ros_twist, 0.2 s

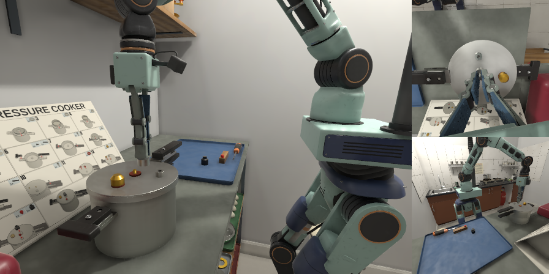R 474 332 995, 0 0 -100, -24 97 0, 8. Base. Camera 235 719 1124, 25 -94 -23, -97 -26 2

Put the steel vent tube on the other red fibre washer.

twist: {linear: {x: 0.047, y: 0.011, z: -0.019}, angular: {x: 0.00, y: 0.00, z: 0.00}}
gripper: {position: 0.000}
cmd_vel: {linear: {x: 0.000, y: 0.000}, angular: {z: 0.00}}
